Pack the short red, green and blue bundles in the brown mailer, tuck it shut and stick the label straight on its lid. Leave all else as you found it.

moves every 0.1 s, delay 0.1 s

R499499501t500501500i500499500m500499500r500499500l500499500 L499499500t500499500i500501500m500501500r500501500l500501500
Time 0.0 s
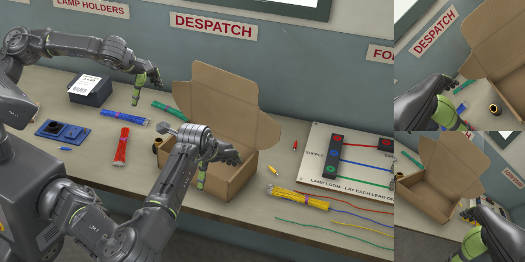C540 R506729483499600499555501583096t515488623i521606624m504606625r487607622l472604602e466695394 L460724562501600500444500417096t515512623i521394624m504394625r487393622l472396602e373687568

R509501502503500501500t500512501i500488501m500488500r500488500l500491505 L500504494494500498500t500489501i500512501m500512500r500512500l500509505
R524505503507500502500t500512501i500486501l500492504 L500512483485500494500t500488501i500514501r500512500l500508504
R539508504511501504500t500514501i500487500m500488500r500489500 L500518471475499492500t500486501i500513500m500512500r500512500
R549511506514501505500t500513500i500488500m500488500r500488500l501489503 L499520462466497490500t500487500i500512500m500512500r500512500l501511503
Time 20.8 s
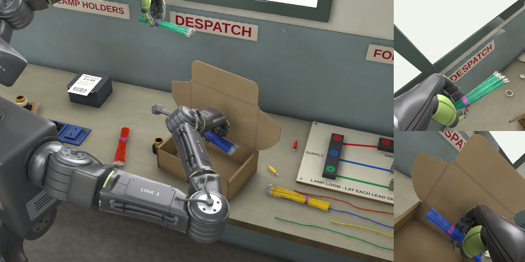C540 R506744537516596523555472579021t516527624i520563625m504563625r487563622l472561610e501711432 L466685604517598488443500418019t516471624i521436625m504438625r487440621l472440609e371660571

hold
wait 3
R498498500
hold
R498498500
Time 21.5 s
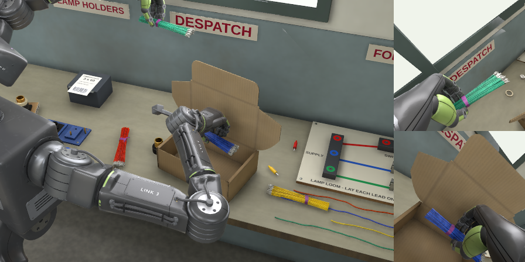C540 R506744537516596523555472579021t516527624i520563625m504563625r487563622l472561610e501711432 L466685604517598488443500418019t516471624i521436625m504438625r487440621l472440609e371660571

Rt498520494
hold
R499501500
R500513502
R501528504
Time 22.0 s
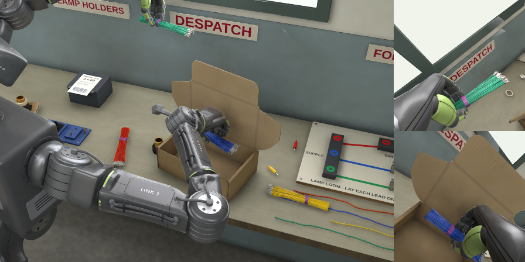C540 R506745537516596523555472579021t515527624i520563625m504563625r487563622l472561610e501712432 L466685603517598488443500418019t516471624i521436625m504438625r487440621l472440609e371660571

R501537505
R501541505
R500537503
R500531501
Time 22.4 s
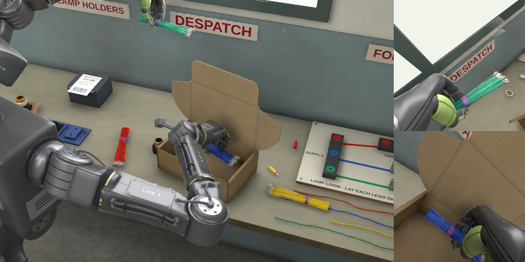C540 R507761540516596523555472579021t515527624i520563625m504563625r487563622l472561610e500718434 L466685604516598488443500418019t516471624i521436625m504438625r487440621l472440609e371660571

R499523500
R498516499t498515496i500492498m501496499r500497499 Lr501503499
R499507500t499505499i500497500m500499500r500499500
R499501500t500499500i500501500m500501500r500501500l500501500
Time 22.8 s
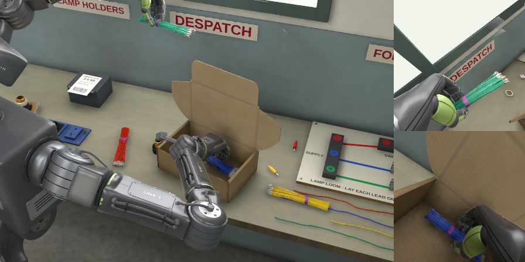C540 R507771540516596523555472579022t515526624i520563625m504563625r487563622l472561610e500721434 L466685603517598488443500418019t516471624i521436625m504438625r487440621l472440609e371660571

Rt500497500i500503500m500503500r500503500l500504500
Rt500496500i500505500m500505500r500505500l500506500
Rt500495500i500508500m500507500r500509500l500512500
Rt500498500i500506500r500507500
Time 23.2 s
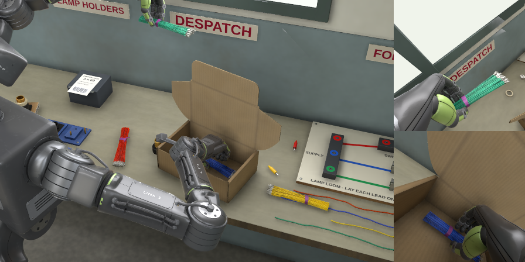C540 R507771540516596523555472579030t515522624i520567625m504567625r487567622l472566610e500721434 L466685604517598488443500418019t516471624i521436625m504438625r488440621l472440609e371660571

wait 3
Rr500499499
hold
hold
R499487499
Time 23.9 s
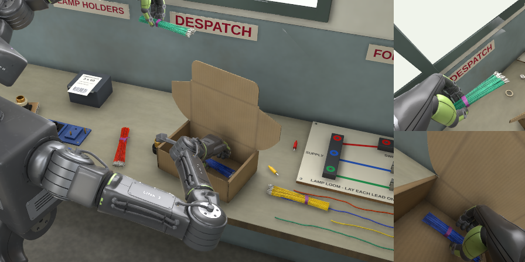C540 R507771540516596523555472579036t515521624i520572625m504572625r487572621l472574610e500721434 L466685604517598488443500418019t516471624i521436625m504438625r488440621l472440609e371660571

R498475499
R497463497
R495458494t500495500i501506500m500506500r500506500l500506500e503481495
R494454491t500493500i501507500m500508500r500508500l500508500
